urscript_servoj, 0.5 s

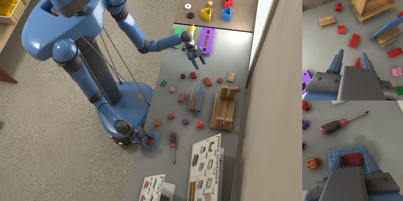R joints 16 0 107 24 -71 -35, 560 -262 49, 64 22 -74, 33 -95 1, 58. L joints 28 10 109 27 -89 -38, 562 355 116, 60 -19 -78, -30 -95 0, 50. Torso joints 616. Base. Camera 1080 -596 1779, -35 30 -89, 81 57 -13
servoj([0.2720, -0.0030, 1.8687, 0.4116, -1.2469, -0.6118]) # right
rq_move(96) # right
servoj([0.4812, 0.1661, 1.9110, 0.4630, -1.5566, -0.6666]) # left
rq_move(119) # left
set_torso([0.616])
set_base([0.000, 0.000, 0.0000])

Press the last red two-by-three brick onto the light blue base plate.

servoj([0.3418, 0.0029, 2.0133, 0.4259, -1.4046, -0.5942]) # right
rq_move(118) # right
servoj([0.5236, 0.1265, 1.8831, 0.5726, -1.5629, -0.8475]) # left
set_base([0.000, 0.000, 0.0006])
